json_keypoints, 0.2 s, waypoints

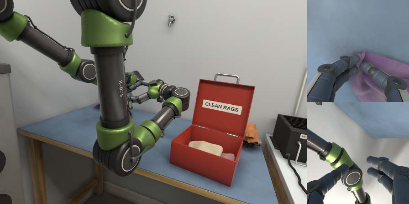R 462 -66 220, -14 96 -24, -71 -27 -65, 32, tips 0 -25 145, 12 24 147, -12 24 146. L 708 115 20, 1 -3 -100, -9 100 -3, 1, tips 0 14 146, 12 -5 147, -12 -4 147. Base. Camera -257 -481 397, 89 38 -25, 41 -91 7
{"right": {"points": [479.4, -180.7, 249.5, 480.8, -58.6, 237.2, 444.0, -72.6, 203.5], "thumb": [0.0, -24.9, 145.4], "index": [11.5, 24.0, 146.7], "middle": [-11.5, 24.0, 146.3]}, "left": {"points": [707.0, 117.8, 139.5, 706.8, 125.1, 19.3, 708.6, 104.3, 19.8], "thumb": [0.0, 13.5, 146.0], "index": [11.5, -4.8, 147.4], "middle": [-11.5, -4.3, 146.8]}, "base": [0.0, 0.0, 0.000]}

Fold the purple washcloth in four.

{"right": {"points": [479.8, -180.7, 249.3, 481.2, -58.6, 237.0, 444.3, -72.6, 203.3], "index": [11.5, 24.2, 146.6], "middle": [-11.5, 24.1, 146.3]}, "left": {"points": [706.3, 118.9, 135.7, 705.7, 125.8, 15.5, 707.4, 105.9, 16.0], "thumb": [0.0, -12.3, 131.4], "index": [11.5, 15.3, 135.8], "middle": [-11.5, 17.7, 135.8]}, "base": [-0.1, 0.1, 0.000]}
